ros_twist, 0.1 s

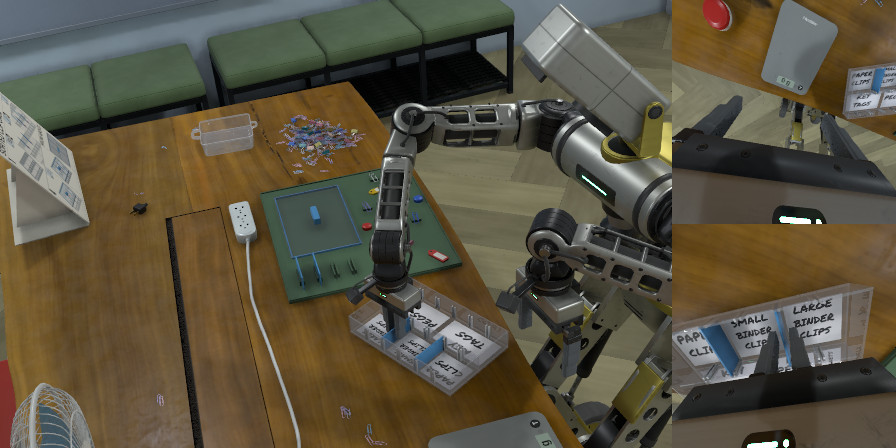R 487 -113 34, -1 0 -100, 36 -93 0, 16. L 397 282 280, 0 0 -100, 0 -100 0, 110. Base. Camera 979 1120 1238, -25 -78 -57, -92 37 -10

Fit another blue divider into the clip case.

right_twist: {linear: {x: 0.000, y: 0.000, z: 0.000}, angular: {x: 0.00, y: 0.00, z: 0.00}}
right_gripper: {position: 0.016}
left_twist: {linear: {x: 0.000, y: 0.000, z: 0.000}, angular: {x: 0.00, y: 0.00, z: 0.00}}
left_gripper: {position: 0.110}
cmd_vel: {linear: {x: 0.000, y: 0.000}, angular: {z: 0.00}}
